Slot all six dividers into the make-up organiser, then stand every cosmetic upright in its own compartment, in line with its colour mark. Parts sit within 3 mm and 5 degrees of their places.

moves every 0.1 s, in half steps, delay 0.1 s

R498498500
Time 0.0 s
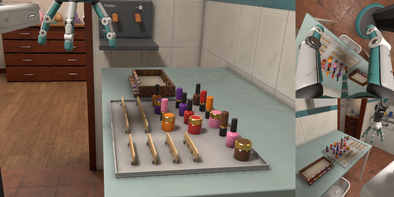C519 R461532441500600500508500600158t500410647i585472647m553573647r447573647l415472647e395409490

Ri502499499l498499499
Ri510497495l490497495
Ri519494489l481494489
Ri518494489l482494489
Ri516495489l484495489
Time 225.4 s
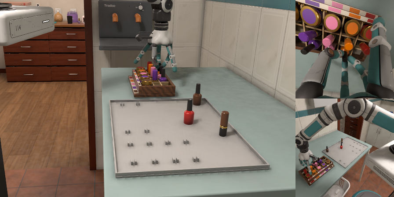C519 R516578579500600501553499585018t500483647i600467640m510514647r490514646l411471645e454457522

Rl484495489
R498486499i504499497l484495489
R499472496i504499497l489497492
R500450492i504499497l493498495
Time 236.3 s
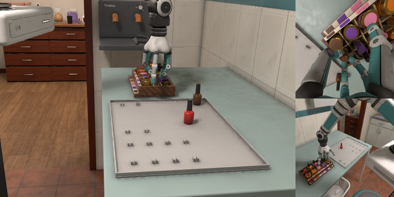C519 R513579541500600500599500514016t500484647i589471645m510513647r491512646l411471645e455440505

hold
Rt500499500m501500500r499501500
Rt500499500m501501500
Rt500497500m502502500r498502500
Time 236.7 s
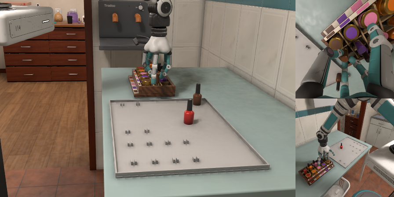C519 R513580541500600500599500514020t500482647i589471645m511514647r490514646l411471645e455440505

Rt500495500i508497496m503504500r497504500l492498496
Ri515495491m502503500l487496493
Rt500498500i516495490l487496492
R498496499i514496490l487496491
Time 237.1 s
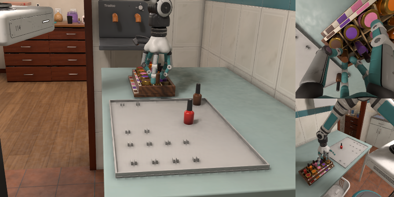C519 R513580541500600500599500514028t500477647i599468640m513518647r487517646l402468641e455440505

R498486499i510497493l489497492
R497474497i507498494
R500452492500498500500l494498495
R503436481500494500500i502499498
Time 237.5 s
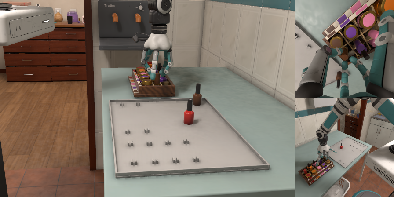C519 R513576541500600500599500515029t500477647i611464631m513518647r487518646l390465632e454439505

R514444449500486500500
R525466418500476500500
R532482402498470500500
R532490402498466500500
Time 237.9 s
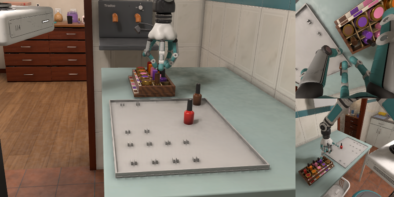C519 R517566528500600500596500528029t500477647i613463629m513518647r487518646l388464630e452432497

R526494405500464500500
R525496409500464500500
R528496411500464500500
R528498411498464500500
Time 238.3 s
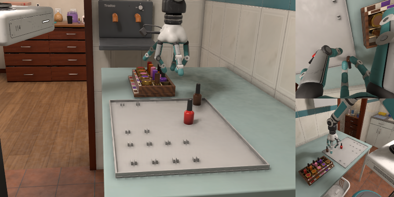C519 R524565508500600501585500552029t500477647i612463629m513518647r487518646l388464629e454430487

R527498409498464499500
R527500409500464498500
R528504405500464500500
R528510405500466500500
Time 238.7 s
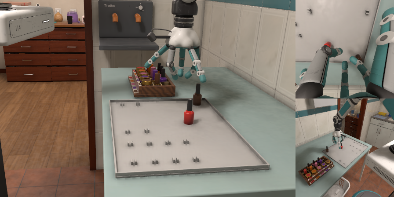C519 R530565488500600500568500574029t500477647i612463629m513518647r487518646l388464629e458431478

R525516418500474498500
R519522436498482499500
R511520460498490499500
R503518481500496500500
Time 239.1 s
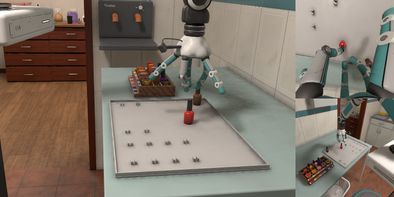C519 R536570472500600500554500584029t500477647i612463629m513518647r487518646l388464629e462435470

R500508492
R497502497
hold
hold
R498508499t500503499m498498499r501499500
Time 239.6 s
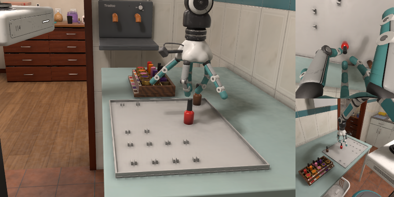C519 R536572471500600500553500585029t500477647i612463629m513518647r487518646l388464629e464437469

R498518499
R498530499500498498500t500507497i497501503m496495498r503496498l503501503
R498534499t500501500i501500500m500501500r500499500l499500500
R498528499t500502499i499500501m499498499r502498499l501500501
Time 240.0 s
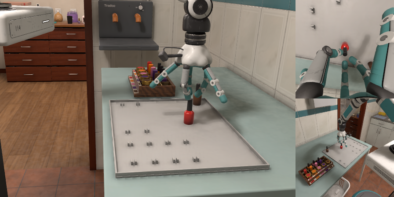C519 R536576471500600500552500585024t500481646i612463630m511516646r488517646l388464630e465439469

R498516499t500498501i501500499m501501501r500501501l499499499
R498508499i501500499
Rt500498501
Rl499500499
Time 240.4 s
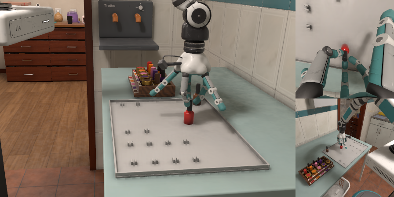C519 R536581471500600500552500585023t500481646i611464631m512516646r489516646l388463630e467442469

hold
Rt500501500m499499500r500498500
Rt500504500m497496500r502496500
Rr503496500
Rt500504500m497496500r503496500
Rt500504500m497496500r503496500
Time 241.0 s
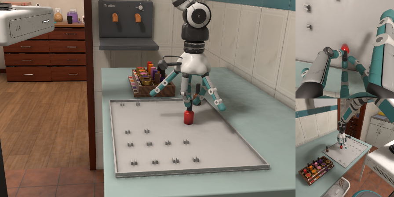C519 R536581471500600500552500585018t500483646i611464631m510514647r490514647l389464631e467442469

Rt500504500m497496500r503496500
Rt500499500m499499499r503495499
R498498499t500503498m498497498r502498498
Rt500507496i499500500m496494496r504495496l501500500
